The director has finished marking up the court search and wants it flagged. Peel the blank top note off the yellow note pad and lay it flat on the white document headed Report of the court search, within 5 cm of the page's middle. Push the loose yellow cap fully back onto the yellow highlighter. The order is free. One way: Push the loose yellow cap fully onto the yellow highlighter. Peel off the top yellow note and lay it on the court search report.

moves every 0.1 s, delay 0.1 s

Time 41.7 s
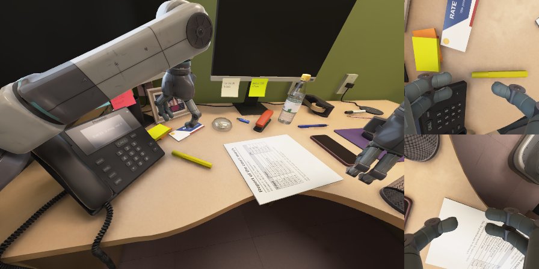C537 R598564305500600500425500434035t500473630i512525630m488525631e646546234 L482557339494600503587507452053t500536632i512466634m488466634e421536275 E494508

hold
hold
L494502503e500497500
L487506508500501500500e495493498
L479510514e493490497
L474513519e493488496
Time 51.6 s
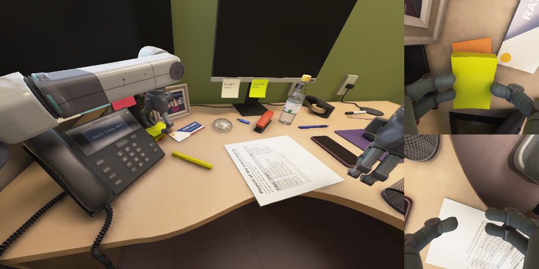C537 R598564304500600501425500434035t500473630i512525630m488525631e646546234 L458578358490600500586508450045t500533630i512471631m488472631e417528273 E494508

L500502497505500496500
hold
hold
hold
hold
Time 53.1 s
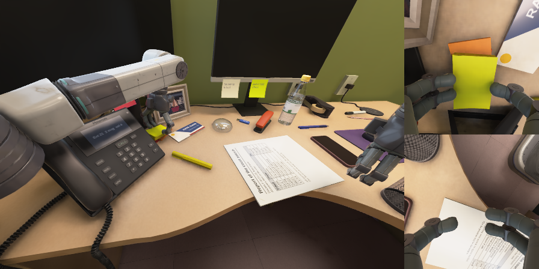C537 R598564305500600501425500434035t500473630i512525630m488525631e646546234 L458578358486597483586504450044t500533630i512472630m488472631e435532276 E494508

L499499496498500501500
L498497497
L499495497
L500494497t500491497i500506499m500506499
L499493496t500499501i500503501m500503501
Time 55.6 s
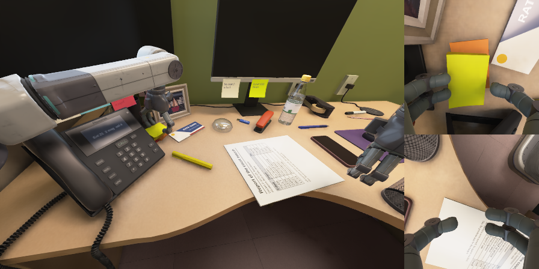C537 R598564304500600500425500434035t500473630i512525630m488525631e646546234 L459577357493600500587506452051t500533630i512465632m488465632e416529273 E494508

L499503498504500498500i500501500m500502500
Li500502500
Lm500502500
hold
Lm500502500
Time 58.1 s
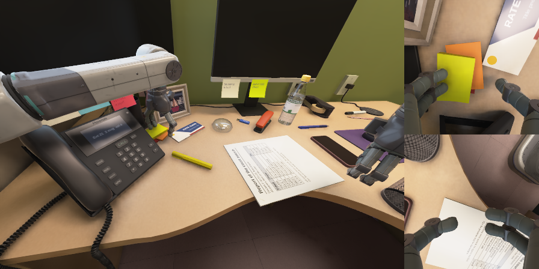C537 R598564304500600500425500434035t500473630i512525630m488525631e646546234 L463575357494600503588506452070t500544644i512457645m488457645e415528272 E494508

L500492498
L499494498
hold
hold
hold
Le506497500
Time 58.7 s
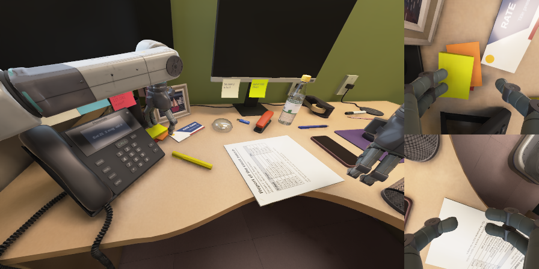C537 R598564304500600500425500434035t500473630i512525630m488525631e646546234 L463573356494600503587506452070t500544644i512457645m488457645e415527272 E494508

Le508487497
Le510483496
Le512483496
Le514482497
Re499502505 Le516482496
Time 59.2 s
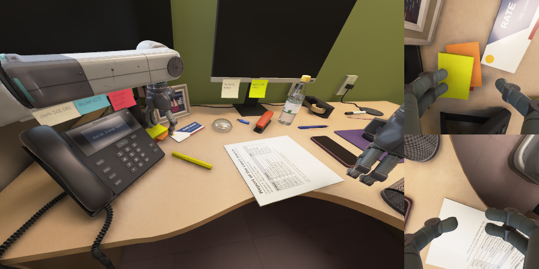C537 R598564305500600500425500434035t500473630i512525630m488525631e646546234 L463574357494600503588506452070t500544644i512457645m488457645e419517269 E494508

Le518485496
hold
hold
L499498499
hold
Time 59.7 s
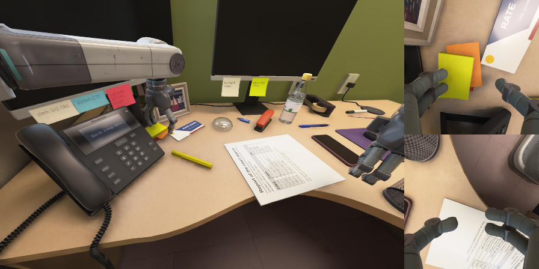C537 R598563304500600500425500434035t500473630i512525630m488525631e646545233 L463572356494600503587506452070t500544644i512457645m488457645e422511267 E494508

hold
L494500506499503497500t500498497i500502497m500502497
L489501513498505495500t500496499i500502500m500502500
L487505516497505495500t500488498i500509499m500509499
L489507513498505496500t500497497i500502498m500502498
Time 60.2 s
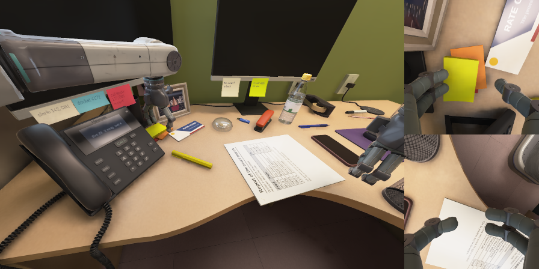C537 R598563304500600500425500434035t500473630i512525630m488525631e646546234 L460573360499600501585501448065t500541643i512459644m488459644e424516270 E494508

L493508507t500492498i500506498m500506498
L497508501t500505498i500497497m500497497e508508504
L499509498500500500500t500499500i500500499m500501500
L499508497t500498500i500502500m500502500
L499507498t500496499i500502500m500503500
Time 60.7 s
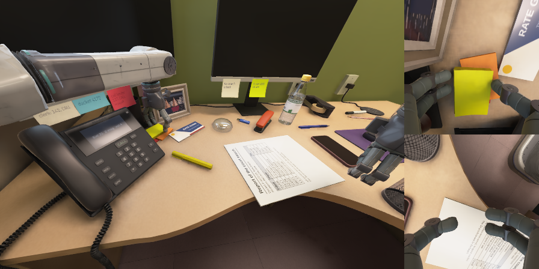C537 R598564304500600501425500434035t500473630i512525630m488525631e646546234 L458579364502600499583498445057t500537640i512463642m488463642e425520272 E494508

Lt500497499i500503500
Lt500497499m500502499
Lt500496499i500503499m500503499
Li500504499m500504499
L498500498t500495499i500504499
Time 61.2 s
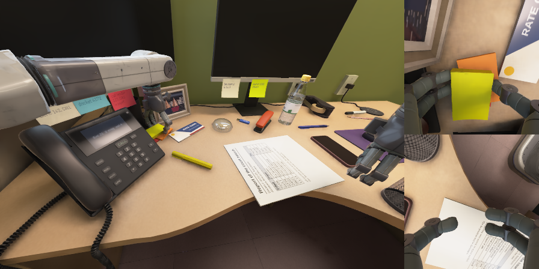C537 R598564304500600500425500434035t500473630i512525630m488525631e646546234 L458580364502600499583498445053t500534639i512465642m488465642e425520272 E494508

L498501498t500494499i500504499m500504499
Li500505499m500505499
L499502498500500501500t500493498
Lt500492498i500506499m500506499
hold
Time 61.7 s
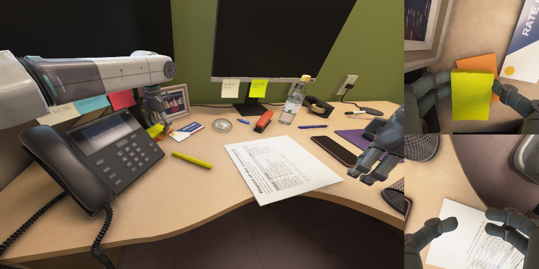C537 R598564305500600501425500434035t500473630i512525630m488525631e646546234 L458580364502600499583498445051t500534639i512465641m488465641e425521272 E494508

hold
L498498499t500490497i500508498m500508498
L499495499501499501500t500489497i500509498
L504494498501493502500m500509498
L509493498502487503500
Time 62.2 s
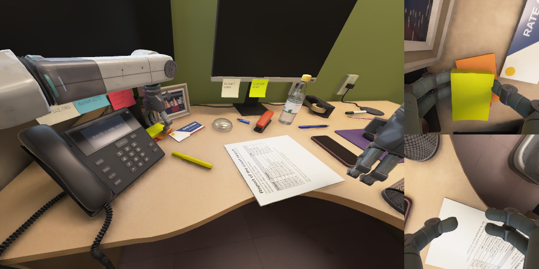C537 R598564304500600500425500434035t500473630i512525630m488525631e646546234 L459579364501600499586499449050t500533639i512466641m488466641e426520272 E494508

L510496498502487503500
L508499498502489503500
L504502498
L500501498500498500500
hold
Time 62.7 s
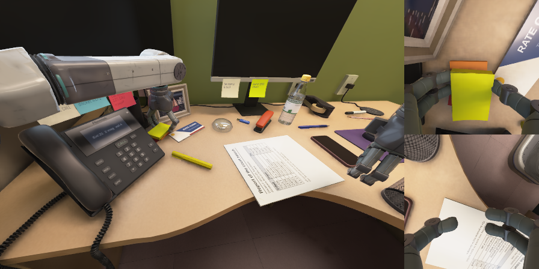C537 R598564304500600500425500434035t500473630i512525630m488525631e646546234 L462579364497600501593504463050t500533639i512466641m488466641e429519272 E494508

L499499498
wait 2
L499499498t500494499i500505499m500504499
L499500498t500501500i500501500m500501500
Lt500501502i500499502m500499502
L499498498t500501503i500498503m500499503
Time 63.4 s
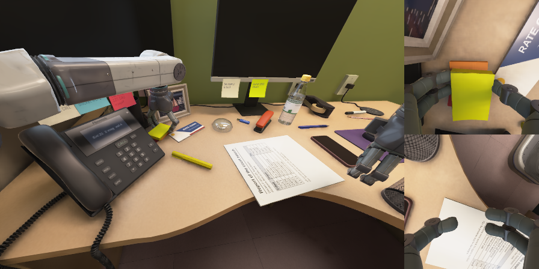C537 R598564304500600500425500434035t500473630i512525630m488525631e646546234 L462580364497600501593503463052t500535639i512465641m488465641e429520272 E494508

L499493498501499501500t500499502
L499488498t500499501i500500501m500500501
L499486498501499502500e512499500
L498488498501498502500
L499491498
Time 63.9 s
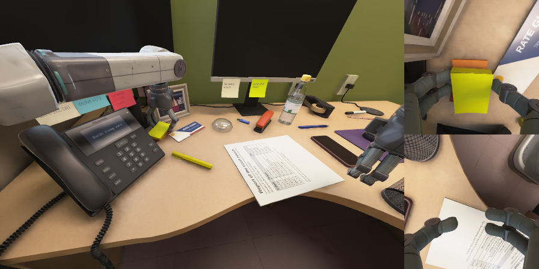C537 R598564304500600500425500434035t500473630i512525630m488525631e646546234 L462576364495600502593506464055t500535642i512463644m488464644e430517271 E494508

hold
hold
hold
Lt500503495i500500493m500499493
Lt500502494
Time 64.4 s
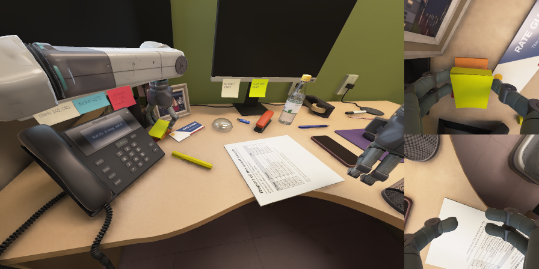C537 R598564304500600500425500434035t500473630i512525630m488525631e646546234 L462575364494600502594506466054t500535641i512463644m488464644e431517271 E494508

Li500500493m500500493
Lt500500496i500501495m500501495
hold
Lt500499498
Lt500499500
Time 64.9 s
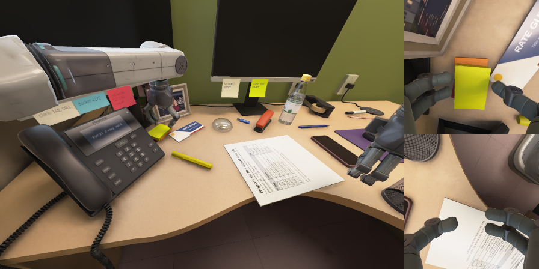C537 R598564304500600500425500434035t500473630i512525630m488525631e646546234 L462575364494600502594506465054t500536634i512465634m488466634e431517271 E494508

Lt500494502i500506498m500506498
Lt500501502i500501500m500500499
Lt500501498i500499500m500499500
Lt500502498i500497501
hold
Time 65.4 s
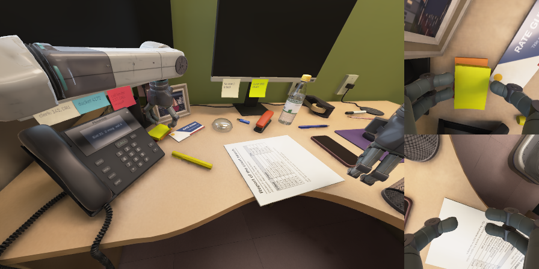C537 R598564304500600500425500434035t500473630i512525630m488525631e646546234 L462575364494600502594506465051t500535634i512467634m488467633e431517271 E494508

hold
L498504498500502500500t500501501i500499501m500499501
L497509499500503501500
L497509499
L498506498
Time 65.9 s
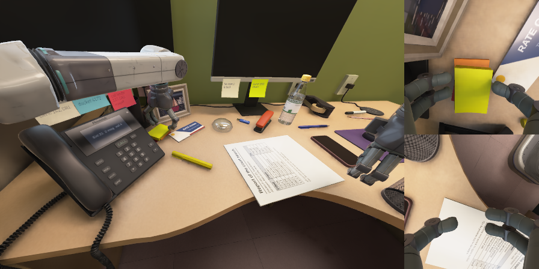C537 R598564304500600500425500434035t500473630i512525630m488525631e646546234 L461578364493600502593507463054t500536634i512465635m488465635e430518271 E494508

hold
hold
hold
hold
Lt500494495i500505496m500505496
hold
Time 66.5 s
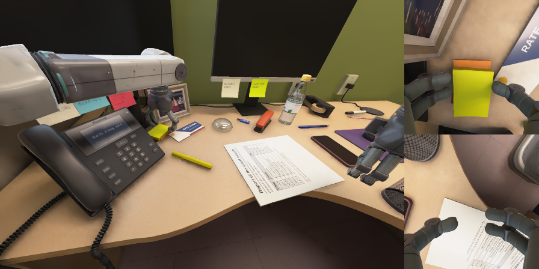C537 R598564304500600500425500434035t500473630i512525630m488525631e646546234 L461579364493600502593507463053t500535633i512466634m488466634e429518271 E494508

Li500505496
Lt500499499i500504499m500504499
Li500498501m500504500
Lt500499500i500497501m500503500
Lt500498500
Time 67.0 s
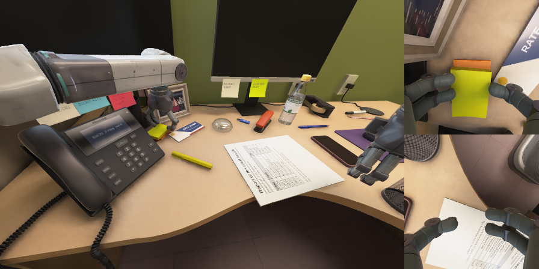C537 R598564304500600500425500434035t500473630i512525630m488525631e646546234 L461579364493600502593507463043t500531630i512469632m488472631e429518271 E494508

Lt500496499i500503498m500501499
Lt500495499i500506498m500502499
Lt500493498i500507498m500504498
hold
Lt500503501i500500501m500499501
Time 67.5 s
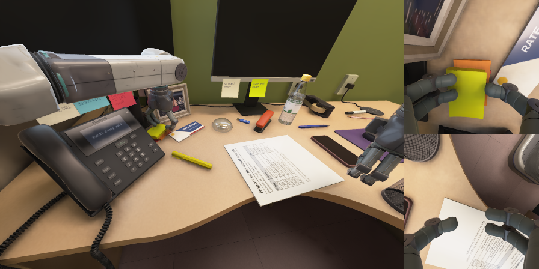C537 R598564304500600500425500434035t500473630i512525630m488525631e646546234 L461579364493600502593507463032t500524628i512474630m488476629e429518271 E494508

hold
Lt500506502
Lt500504501
hold
hold
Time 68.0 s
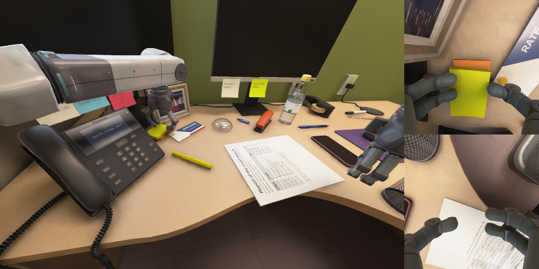C537 R598564304500600500425500434035t500473630i512525630m488525631e646546234 L461579364493600502593507463040t500530630i512473631m488473631e429518271 E494508

hold
Lt500504500i500495500m500495500
Lt500509504i500492504m500491504
Lt500509504m500492504
Lt500507503
Lt500501501
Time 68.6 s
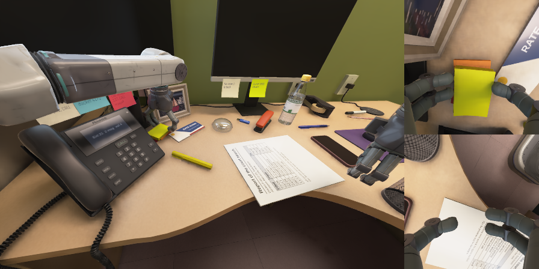C537 R598564304500600500425500434035t500473630i512525630m488525631e646546234 L461579364493600502593507463055t500538633i512466634m488466634e429518271 E494508

Lt500497500
L499498498
L499497499
L498495499
L497494499
